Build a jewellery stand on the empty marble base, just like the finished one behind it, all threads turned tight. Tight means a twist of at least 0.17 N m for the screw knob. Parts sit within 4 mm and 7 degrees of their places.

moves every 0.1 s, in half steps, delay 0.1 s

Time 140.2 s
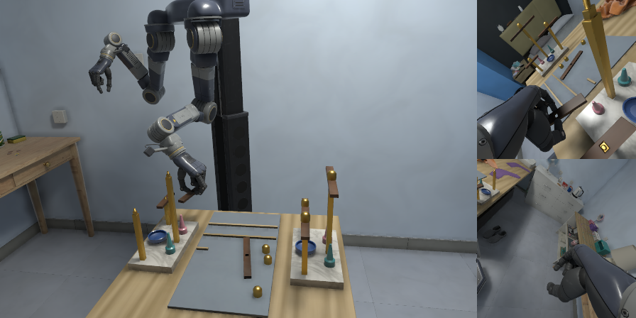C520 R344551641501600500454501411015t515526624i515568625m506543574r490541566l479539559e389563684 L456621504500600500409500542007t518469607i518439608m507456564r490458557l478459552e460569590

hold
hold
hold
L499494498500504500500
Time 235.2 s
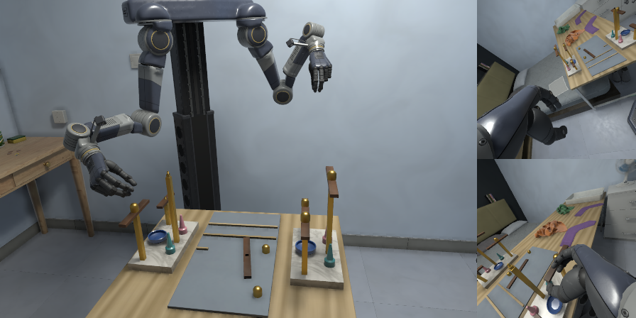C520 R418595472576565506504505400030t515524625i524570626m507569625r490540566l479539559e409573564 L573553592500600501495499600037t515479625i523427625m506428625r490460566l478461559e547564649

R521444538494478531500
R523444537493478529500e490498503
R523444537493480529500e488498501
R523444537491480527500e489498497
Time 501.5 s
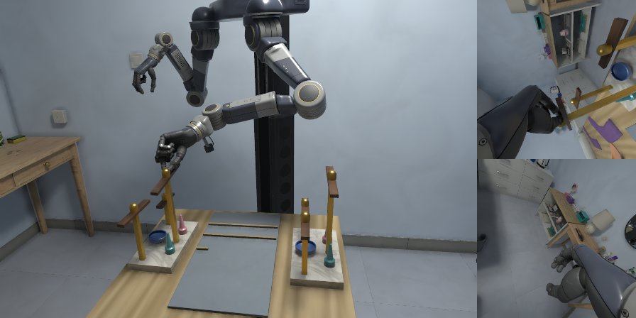C520 R395552633500600500416500446030t515524625i524570626m507569625r490540566l479539559e445567672 L445586475492544410600500491000t515457624i517447625m506457573r490460566l479461559e551548504

Lt500514500i499488500r500500501
Lt499518501i498485501m500500501l500500501
Lt499517501
Lt500508500
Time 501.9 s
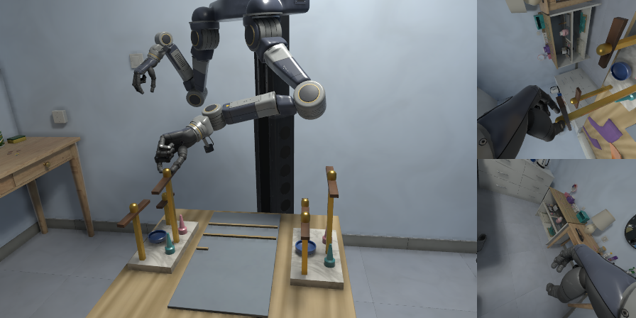C520 R395552633500600500416500446030t515524625i524570626m507569625r490540566l479539559e445567672 L445586475492544410600500491011t515471624i516434625m506456574r490460566l478461559e551548504

Lt500502500
hold
hold
hold
L501498498
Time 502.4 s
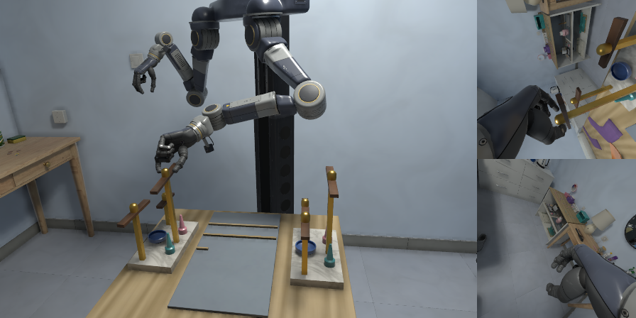C520 R395552633500600500416500446030t515524625i524570626m507569625r490540566l479539559e445567672 L445586475492544410600500491017t515476624i515431626m506457574r490460566l478461560e551548504

L501498496
L500498494
L500500492
L502500491
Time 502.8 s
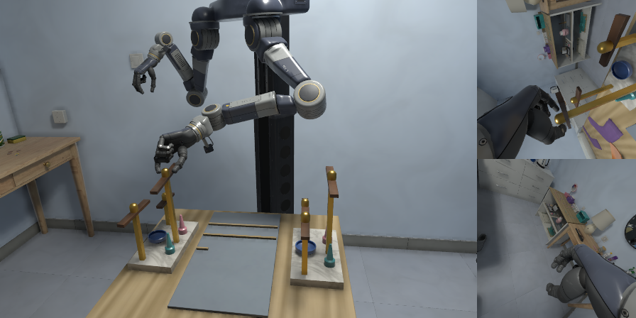C520 R395552633500600500416500446030t515524625i524570626m507569625r490540566l479539559e445567672 L445586473492544410600500491017t515476624i515431626m506457574r490460566l478461560e551548503

L502498491
L502498493
L500500494500498500500
L499498496500488500500
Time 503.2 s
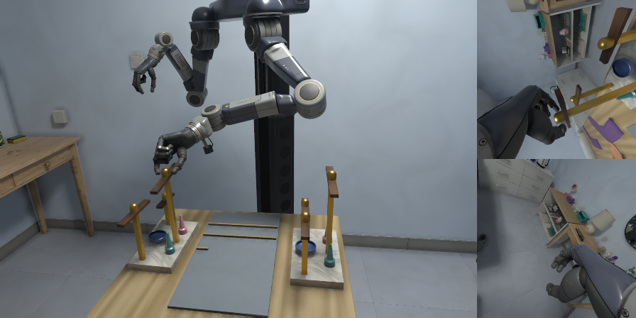C520 R395552633500600500416500446030t515524625i524570626m507569625r490540566l479539559e445567672 L445586471492544410600500491017t515476624i515431626m506457574r490460566l478461560e551547503

L496498501500476500500
L495500504500472500500
L497498503500472500500
L498498501500470500500
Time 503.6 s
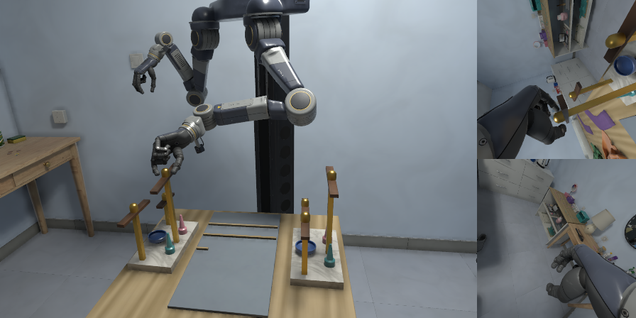C520 R395552633500600500416500446030t515524625i524570626m507569625r490540566l479539559e445567672 L445586471508544411600500509017t515476624i515431626m506457574r490460566l478461560e544553505

L498498501500470500500
L498498501500472500500
L498500501498474501500
L499500502498484501500
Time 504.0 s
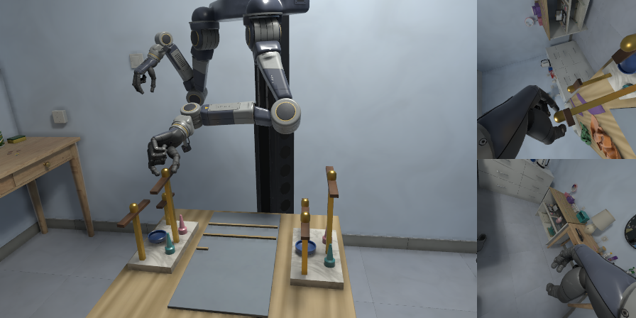C520 R395552633500600500416500446030t515524625i524570626m507569625r490540566l479539559e445567672 L444586471527544415595500531017t515476624i515431626m506457574r490460566l478461560e534561511

L501500502500494500500
hold
hold
L502498499t500496500i499504500
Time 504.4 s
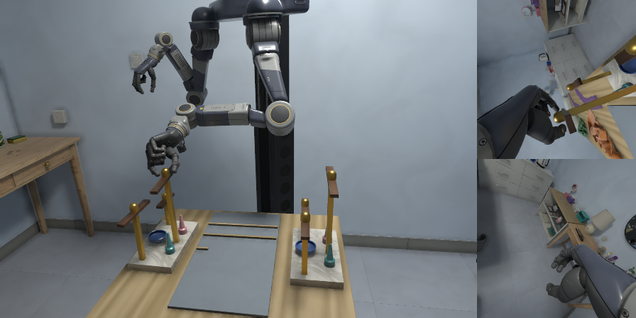C520 R395552633500600500416500446030t515524625i524570626m507569625r490540566l479539559e445567672 L444586471532544416593500536017t515476624i515431626m506457574r490460566l478461560e530563512

L502498499t500495500i500505500
L502498499t500495500i500506500
Lt500496500i500506500
Lt500501500i500502499
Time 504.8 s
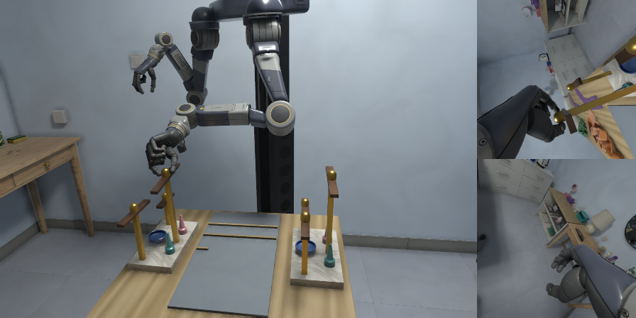C520 R395552633500600500416500446030t515524625i524570626m507569625r490540566l479539559e445567672 L444586471532544416594500535010t515472624i515436626m506457574r490460566l478461560e530563512

Lt501495499i501507498m500500499r500500499l501500499
Lt501489497i502511496m500500497r500500497l501500497
Lt501484496i502513496
Lt501485496m500500497r500500497l501500497
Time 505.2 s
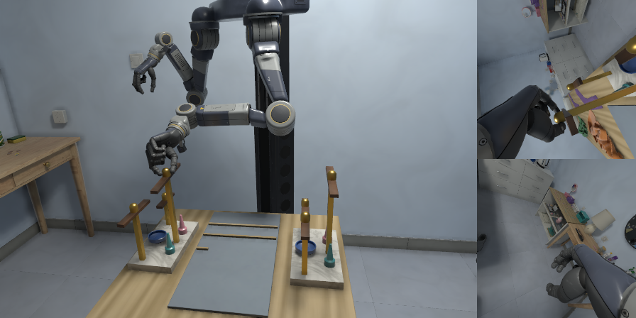C520 R395552633500600500416500446030t515524625i524570626m507569625r490540566l479539559e445567672 L444586471532544416594500535009t515471624i516438625m506456572r490460564l479461558e530563512

Li502513496m500500497r500500497l501499497
L503498503m500500497
L504498505m500500497r500500497l500500498
L504498505m500500497l500500498
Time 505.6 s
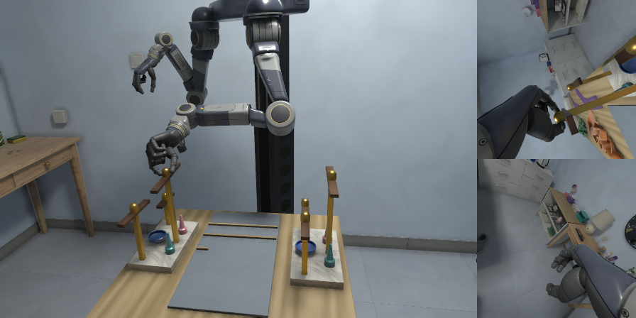C520 R395552633500600500416500446030t515524625i524570626m507569625r490540566l479539559e445567672 L445586471532544416594500535008t515470624i516438625m506456569r490460561l479460555e530563512

L504500505m500500497r500499497l500500498
L505500509
L505498511m500500497r500499498l500499498
L504498507
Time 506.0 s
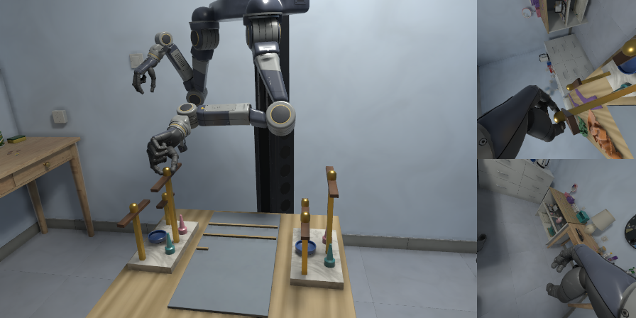C520 R395552633500600500416500446030t515524625i524570626m507569625r490540566l479539559e445567672 L445586473532544416594500535008t515470624i516438625m506456565r490459558l479460552e530563513

L504500505
L504500507m500499499r500499499l500499499
hold
L503498503
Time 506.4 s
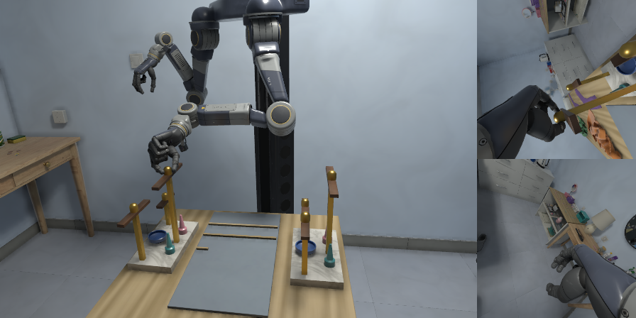C520 R395552633500600500416500446030t515524625i524570626m507569625r490540566l479539559e445567672 L445586474532544416594500535008t515470624i516438625m506456563r490459557l478459551e530563513

Lr499498499
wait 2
L502500499t501478492i503521492r500500501l500500501
Lt502472489i505527488
L502498499
Lt502472489i505528488r500500499
hold
L502498499500502500500l501500499
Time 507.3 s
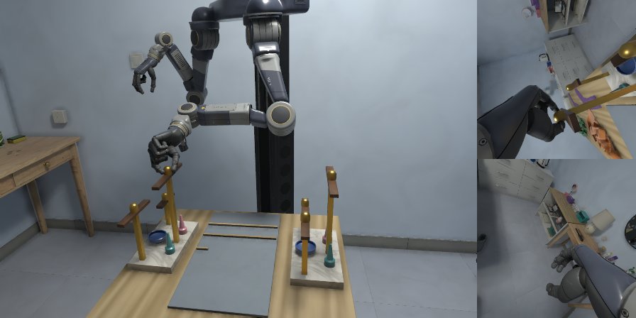C520 R395552633500600500416500446030t515524625i524570626m507569625r490540566l479539559e445567672 L445586474532544416594500535007t516469624i516438625m506455563r490457557l478458551e530563513

L502498501500512500500
L505498503500524500500
L507500502500528500500
L506500500500528500500
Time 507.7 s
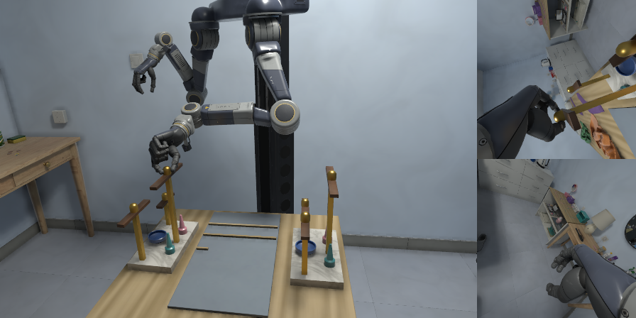C520 R394552633500600500416500446030t515524625i524570626m507569625r490540566l479539559e445567672 L445586474521544413597500524007t516468624i517438626m506455563r490457556l478458551e538560510

L506498500500528500500i504529486
L505500503500528500500
L503500503502518499500
hold
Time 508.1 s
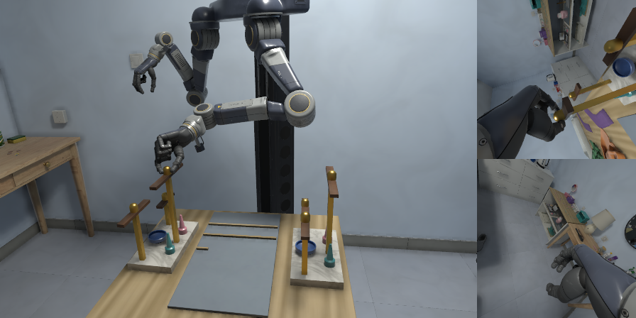C520 R395552633500600500416500446030t515524625i524570626m507569625r490540566l479539559e445567672 L445586474505543410600500506005t516467623i517439625m506455563r490457556l478458550e545554507

Lt502486495i502513495
Lt502484493i502515493
Lt502488495i501513495
Lt500495498i498505498
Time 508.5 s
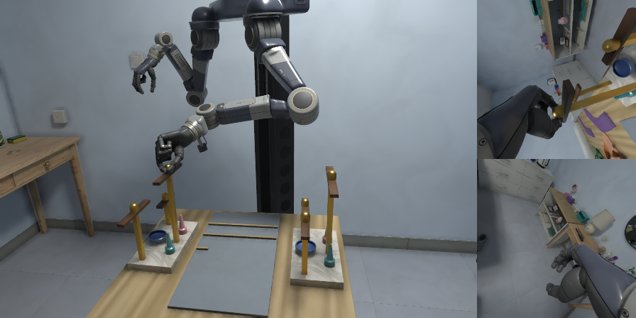C520 R395552633500600500416500446030t515524625i524570626m507569625r490540566l479539559e445567672 L445586473503544410600500503000t516458621i520449622m506455563r490457556l478458550e546552506

Lt499500499i498500499
Lt500502499i497498499
Lt502503500i500498499
Lt501503500i499497500
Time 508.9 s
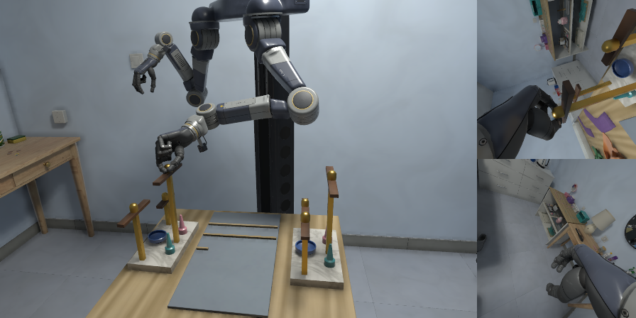C520 R395552633500600500416500446030t515524625i524570626m507569625r490540566l479539559e445567672 L445586474502544410600500503000t514461621i518446622m506455563r490457556l478458550e546553506

L501498504t501510502i498490502m500501505r500502504l501502502
Lt500512503i497487503m500502507r500501504l500502505
Li497488503m500501508r500502507l500501504
Li499495501l500501506
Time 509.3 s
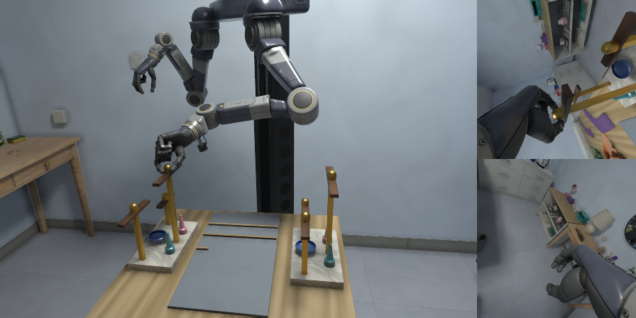C520 R395552633500600500416500446030t515524625i524570626m507569625r490540566l479539559e445567672 L445586474502544410600500503011t515471623i516434625m506457569r490459559l478460554e546553506

Lt500502501m500499503r500500504
Lm500500502r500500502
Lt500501500m500500502r500500502l501500502
Lm500500502
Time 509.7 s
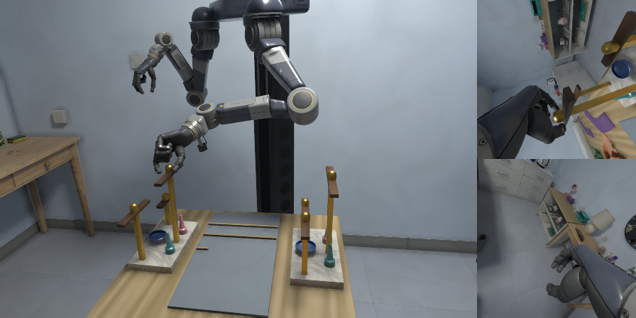C520 R395552633500600500416500446030t515524625i524570626m507569625r490540566l479539559e445567672 L445586474503544410600500503015t515475624i516432625m506457573r490460565l478461559e546553506

L503498503i499500500r500500501
L504500507
L503500510
L503498510
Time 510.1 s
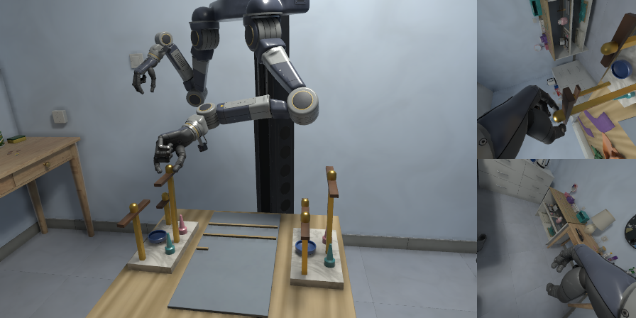C520 R395552633500600500416500446030t515524625i524570626m507569625r490540566l479539559e445567672 L446586475503544410600500503016t515475624i515431625m506457574r490460566l479461560e546553506

L503500512
L505500511
L505500509
L502498508498498501500
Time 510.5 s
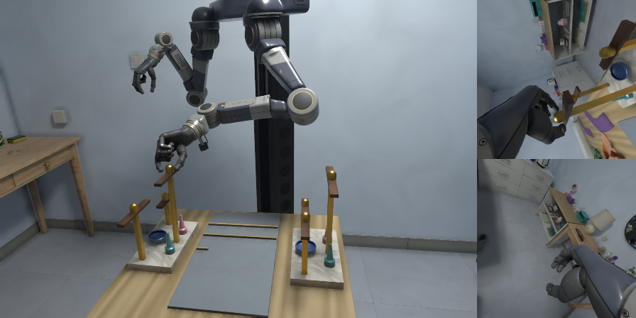C520 R395552633500600500416500446030t515524625i524570626m507569625r490540566l479539559e445567672 L446586477503544410600500503016t515475624i515431625m506457574r490460566l479461560e547553507

L499498504498488501500
L496500501500478500500
L496500501500472500500
L498498501500472500500
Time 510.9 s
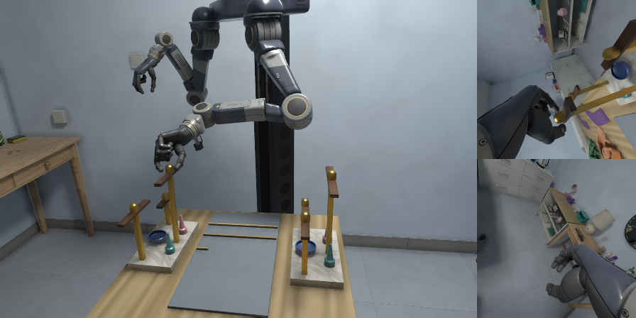C520 R395552633500600500416500446030t515524625i524570626m507569625r490540566l479539559e445567672 L446586477513544411599500515016t515475624i515431625m506457574r490460566l479461560e542557509

L498498501500472500500
L498500501500474500500
L501500502500484500500
hold
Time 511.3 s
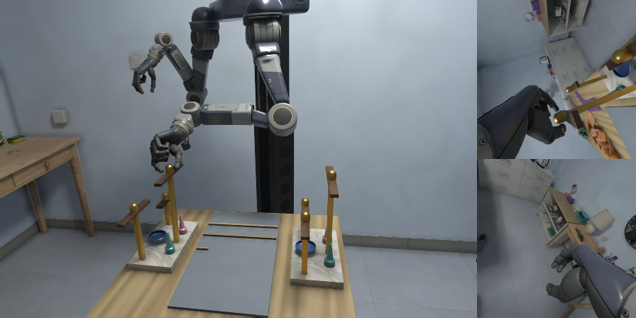C520 R394552633500600500416500446030t515524625i524570626m507569625r490540566l479539559e445567672 L446586478531544416594500535016t515475624i515431625m506457574r490460566l479461560e531565517

hold
hold
Lt500496500i500504500
hold
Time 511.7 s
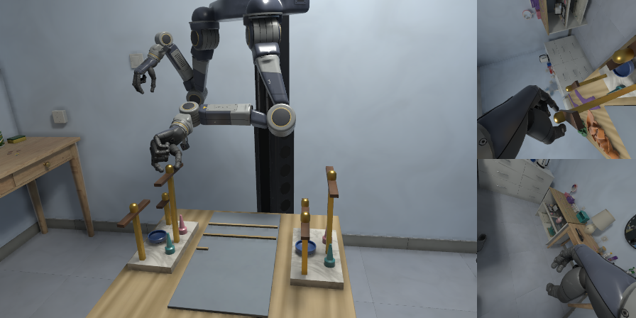C520 R395552633500600500416500446030t515524625i524570626m507569625r490540566l479539559e445567672 L446586478531544416594500535015t515474624i515432625m506457574r490460566l479461560e531565517

Lt500496500i500505500
Lt500496500i500505500
hold
Li501503499
Lt501492497i501508497m500500498r500500498l500499498
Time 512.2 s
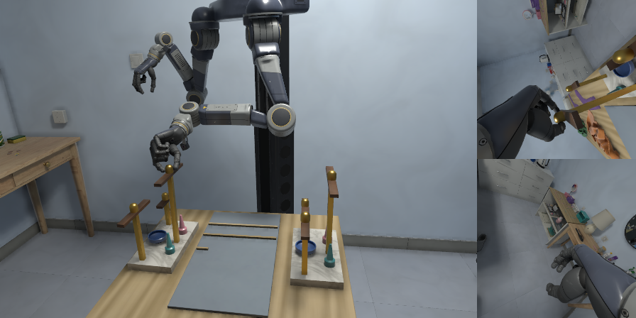C520 R395552633500600500416500446030t515524625i524570626m507569625r490540566l479539559e445567672 L446586478531544416594500535010t515471625i515436626m506457574r490460566l479461560e531565517

Lt501487496i502513496m500500497r500500497l501500497
Lt501487496m500500497r500500497l501500497
Lt501487496i502513496m500500497r500500497l501500497
Lm500500497r500500497
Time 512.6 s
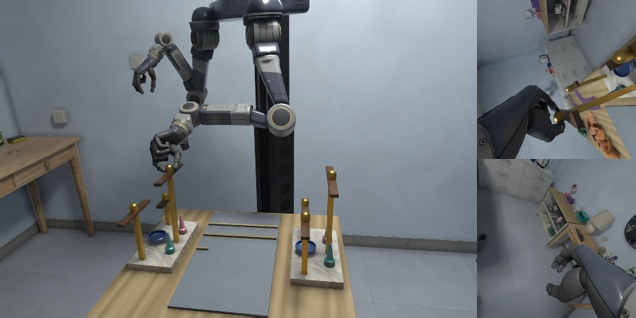C520 R395552633500600500416500446030t515524625i524570626m507569625r490540566l479539559e445567672 L446586478531544416594500535008t515470624i515437625m506456571r490460562l479461556e531565517

Lm500500497r500500497l500500498
Lm500500497r500500497l500500498
hold
Lm500500497r500499497l500499498
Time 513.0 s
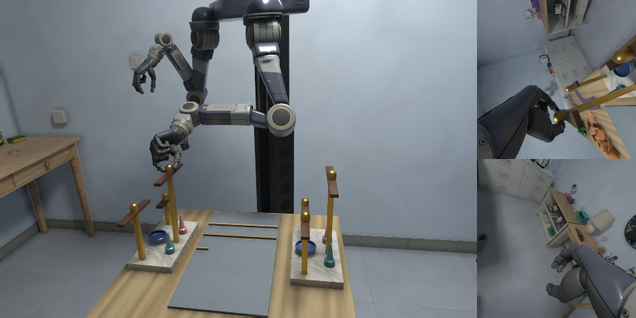C520 R395552633500600500416500446030t515524625i524570626m507569625r490540566l479539559e445567672 L446586478531544416594500535008t515470624i515437625m507456568r490460559l479461554e531565517

hold
L502500499m500500497
L501500498m500499498r499499499l500499499
L501498496
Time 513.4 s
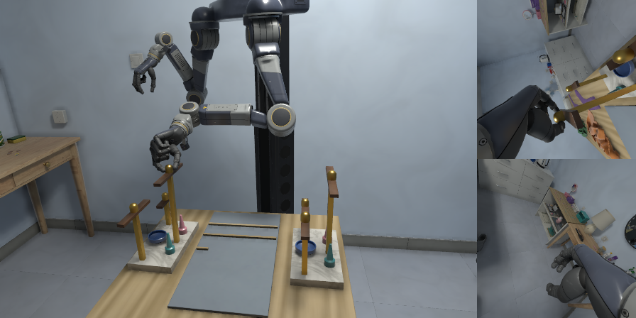C520 R395552633500600500416500446030t515524625i524570626m507569625r490540566l479539559e445567672 L446586477531544416594500535008t515469624i515437625m507456564r490459557l479460552e531565517

L501498496
L500500494m500499499r500498499l500499499
L502500491
L502498491
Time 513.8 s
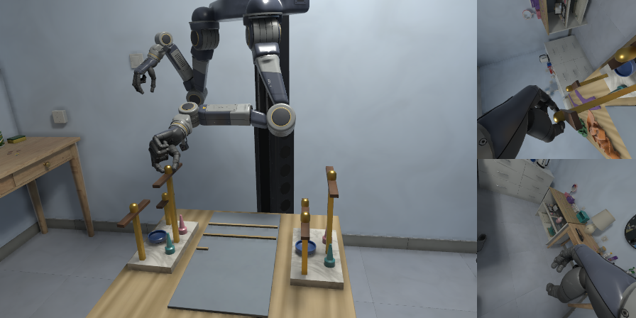C520 R395552633500600500416500446030t515524625i524570626m507569625r490540566l479539559e445567672 L445586476531544416594500535008t515469624i515437625m507455563r490457556l478458551e531565517

L500498494
L501498496
L501498496
hold
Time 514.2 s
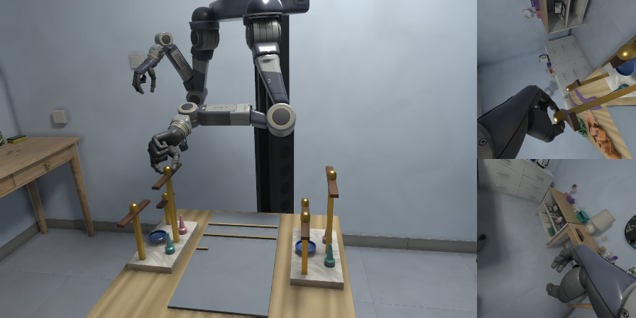C520 R395552633500600500416500446030t515524625i524570626m507569625r490540566l479539559e445567672 L445586474531544416594500535009t515469624i515437625m507455563r490457556l478458551e531565516

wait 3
Lt501494498i501507498
L504500499t499500500i500501500
Lt500501500i500498500
Lt500502500i500497500
L502498501
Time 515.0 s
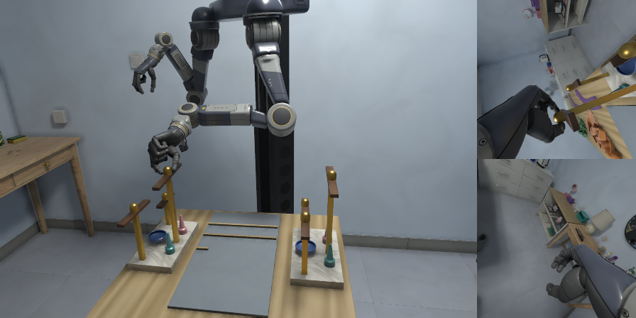C520 R395552633500600500416500446030t515524625i524570626m507569625r490540566l479539559e445567672 L445586474531544416594500535012t515472624i515435625m507455563r490457556l478458551e531565516

hold
Lt500501500i500498500m500501503r500502502l500501502
L501500504t500501500m500502507r500501504l500501503
Lt500502500m500502507r500502507l501502506
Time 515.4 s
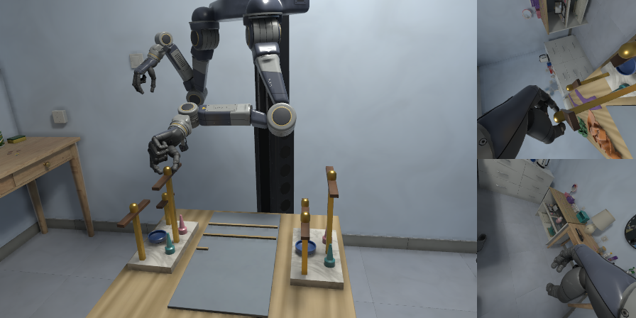C520 R395552633500600500416500446030t515524625i524570626m507569625r490540566l479539559e445567672 L445586474531544416594500535014t515473624i515433625m507455564r490458557l478459552e531565516

Li500499500m500501506l501501504
Lm499500505r500500504l500500503
Lt501501501m500500502r500500502l500500502
Lt501498501i500504500m500499503r500501503l501501503
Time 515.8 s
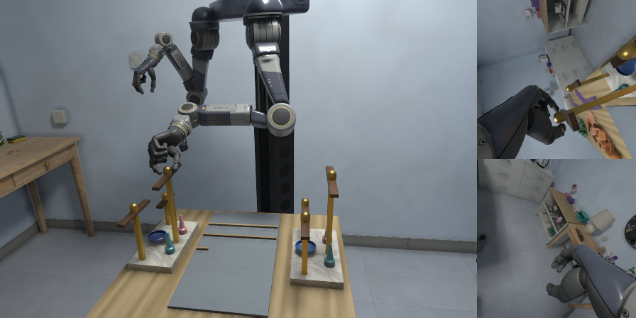C520 R395552633500600500416500446030t515524625i524570626m507569625r490540566l479539559e445567672 L445586474531544416594500535015t515474624i515432625m506457572r490459563l478460557e531565516

Lt501496500
L500498500t500495500i500504500
Lt500495500i500504500
Lt500501500i500502500
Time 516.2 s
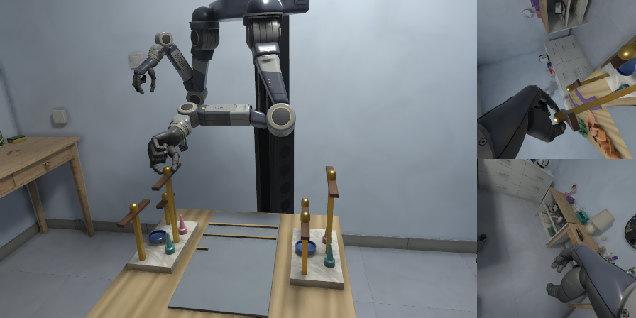C520 R395552633500600500416500446030t515524625i524570626m507569625r490540566l479539559e445567672 L445586474531544416594500535011t515471624i515435625m507456575r490460566l479461560e531565516

Lt501490497i502512497m500500498r500500499l500500499
Lt502477492i504523491m500500497r500500497l500500497
Lt503467486i505530485m500500497
Li505529486m500500497r500500497l501499497
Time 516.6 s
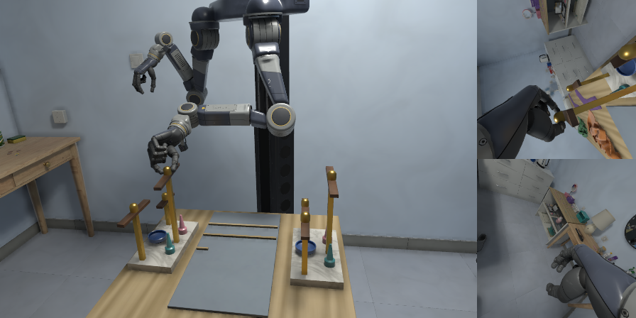C520 R395552633500600500416500446030t515524625i524570626m507569625r490540566l479539559e445567672 L445586474531544416594500535008t516470624i516438625m507456572r490460564l479461558e531565516

Lt503467486i504530486m500500497r500500497l501499497
Lm500500497
Lm500500497r500500497l500500498
hold
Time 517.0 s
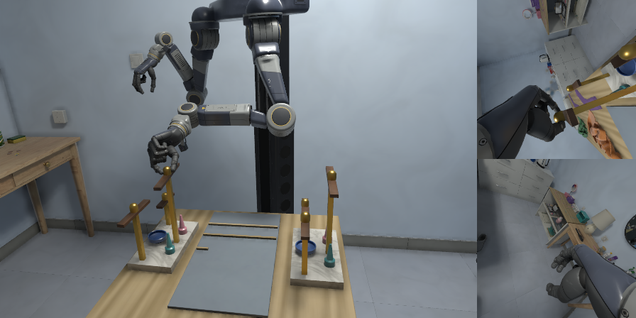C520 R395552633500600500416500446030t515524625i524570626m507569625r490540566l479539559e445567672 L445586474531544416594500535007t516469624i517438625m507456569r490460561l479460554e531565516

Lt503468486m500500497r500499497l500500498
hold
Li504531485m500500497l500499498
L502500501500502500500m500500497r500499499
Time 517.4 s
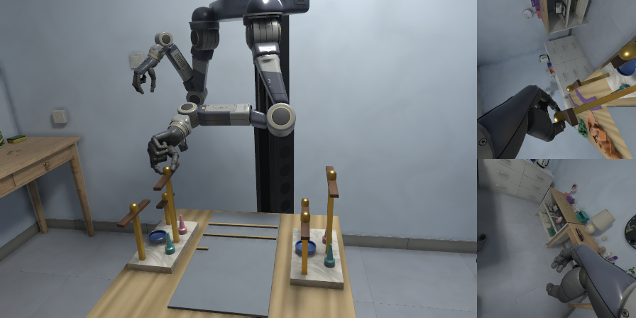C520 R395552633500600500416500446030t515524625i524570626m507569625r490540566l479539559e445567672 L445586474531544416594500535007t516469624i517438625m507456565r490459558l479460552e531565516

L504498501500514500500
L507498502500528500500
L509498502500534500500t504468486i505530485m500499500r499499499l500499500
L509498502500534500500
